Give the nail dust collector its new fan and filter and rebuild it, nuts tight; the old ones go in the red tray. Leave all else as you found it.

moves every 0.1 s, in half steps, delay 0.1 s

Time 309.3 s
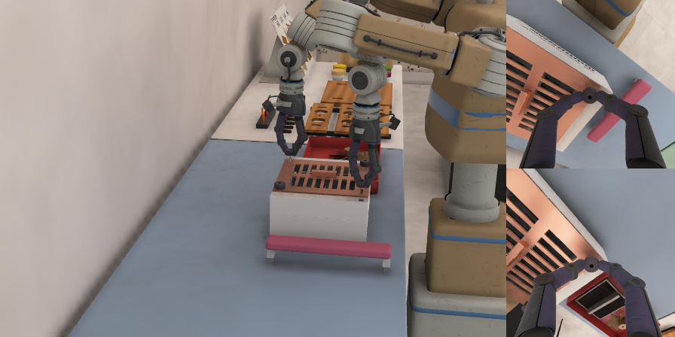C520 R528660722500600499440500580016t500485645i500518645e569562750 L566660667500600500544500410016t500516645i500483646e546566625

R504498498502482500500 L504500500500482500500
R504500498502472500500 L504502500500480500500
R504500498500466500500 L504504500500484502500
R504500498500468500500 L502508500500490502500
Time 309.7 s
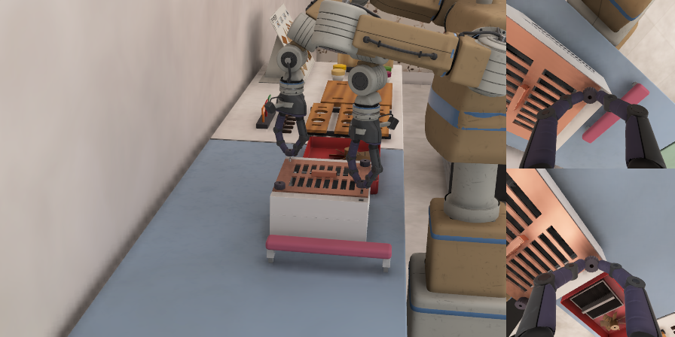C520 R528661722500600500428500570016t500485645i500518645e570562749 L566661667500600500554500416016t500516645i500483646e546567625

R504502498500476500500 L502508500500496500500
R502506498500488500500 L502508500
R502508500 L504506500
R504508500 L504502500
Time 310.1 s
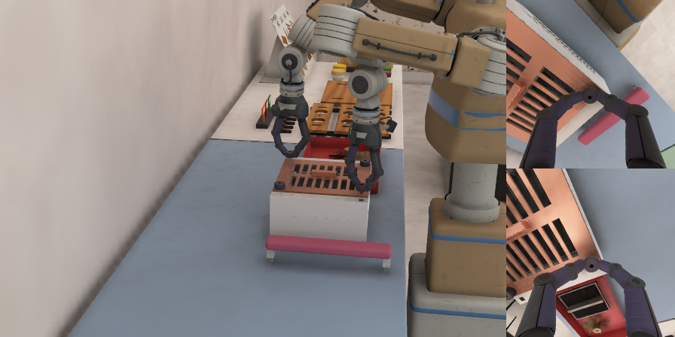C520 R528662721500600500419500558016t500485645i500518645e569562748 L566663667500600500557500418016t500516645i500483646e546569626

R504506500
hold
hold
Lt500473485i500541475
